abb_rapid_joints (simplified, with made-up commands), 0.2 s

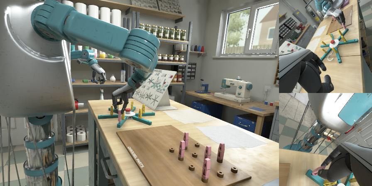R joints 64 58 -85 109 108 -70 -86, 310 -207 80, 0 1 -100, -60 80 1, 1, tips 15 34 124, 16 55 125, 7 45 63. L joints 52 60 -61 126 70 -59 0, 377 164 153, 0 0 -100, -50 87 0, 6, tips 17 -31 107, 18 -62 108, 6 -44 74. Torso joints 433. Base. Camera -95 -855 316, 62 76 -19, 78 -62 5
T_ROB_R: MoveAbsJ [64.4,58.0,-85.2,108.8,107.8,-69.7,-85.9], v10, fine, tool0;
T_ROB_R: g_MoveTo 0.8;
T_ROB_R: Set_thumb [15.2,34.0,124.2];
T_ROB_R: Set_index [16.2,55.1,125.4];
T_ROB_R: Set_middle [6.7,44.6,63.2];
T_ROB_L: MoveAbsJ [52.1,60.1,-60.7,126.3,70.5,-58.6,0.2], v10, fine, tool0;
T_ROB_L: g_MoveTo 6.4;
T_ROB_L: Set_thumb [17.1,-31.5,106.7];
T_ROB_L: Set_index [18.0,-62.3,107.7];
T_ROB_L: Set_middle [6.4,-43.5,73.7];
Set_torso [433.0];
Set_base [0.0,0.0,0.0];

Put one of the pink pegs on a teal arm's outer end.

T_ROB_R: MoveAbsJ [63.8,57.7,-85.3,108.2,107.4,-69.3,-86.5], v30, fine, tool0;
T_ROB_R: g_MoveTo 0.0;
T_ROB_R: Set_thumb [17.7,50.7,118.3];
T_ROB_R: Set_index [19.0,38.8,118.9];
T_ROB_L: g_MoveTo 6.9;
T_ROB_L: Set_thumb [17.1,-31.4,106.7];
T_ROB_L: Set_index [18.0,-62.2,107.7];
T_ROB_L: Set_middle [6.4,-43.6,73.9];
Set_base [-0.1,-0.2,0.0];
